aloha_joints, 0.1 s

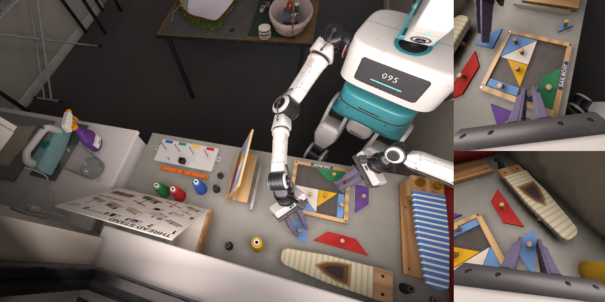R joints 64 4 -56 45 -105 65 -46, 639 42 31, 17 55 -82, 96 -29 0, 37. L joints 91 40 -117 133 -135 58 70, 384 73 32, 36 -28 -89, -62 -79 0, 14. Torso joints 349. Base. Camera 848 33 1013, -27 -40 -88, -65 75 -14
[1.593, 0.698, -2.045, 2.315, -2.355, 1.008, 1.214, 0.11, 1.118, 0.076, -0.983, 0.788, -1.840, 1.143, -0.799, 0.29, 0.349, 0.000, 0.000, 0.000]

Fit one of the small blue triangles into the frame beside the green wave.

[1.580, 0.696, -2.048, 2.309, -2.369, 1.007, 1.217, 0.06, 1.103, 0.057, -0.954, 0.762, -1.869, 1.140, -0.820, 0.23, 0.353, 0.000, 0.000, 0.000]
